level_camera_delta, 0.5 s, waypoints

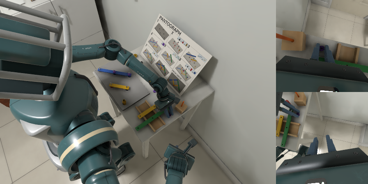R 163 813 162, 26 86 43, 86 -1 -50, 27. L 147 911 377, 30 87 -40, -81 1 -58, 17. Base. Camera 928, -3 87 50, 100 4 0

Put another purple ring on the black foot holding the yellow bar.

L485455511500499501496 B500500500
